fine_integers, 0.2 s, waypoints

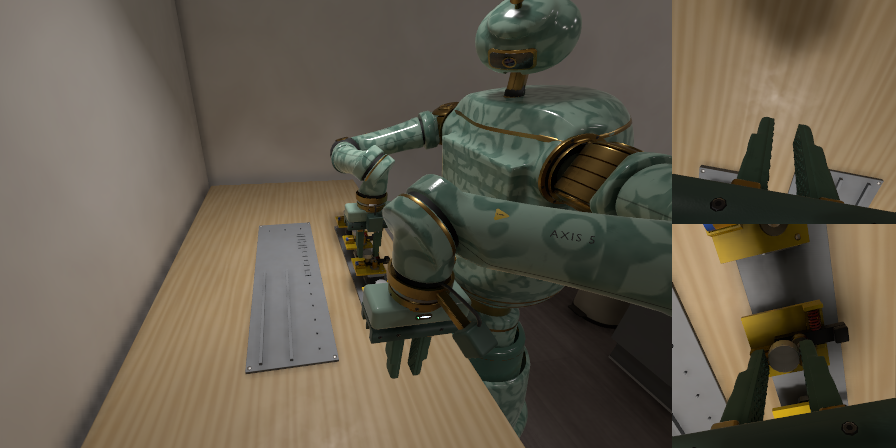R 377 4 85, 0 0 -100, -100 0 0, 28. L 429 366 147, 0 -1 -100, 100 0 0, 18. Base. Camera 567 620 495, -16 -87 -47, -99 17 1
37718,427,8530,-22218,22195,58,2790,42898,36551,14682,22154,22204,-65,1835,0,0,0

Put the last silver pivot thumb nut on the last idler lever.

37751,436,8578,-23445,20905,64,3814,42920,36549,14672,22160,22209,-66,1835,-6,2,0
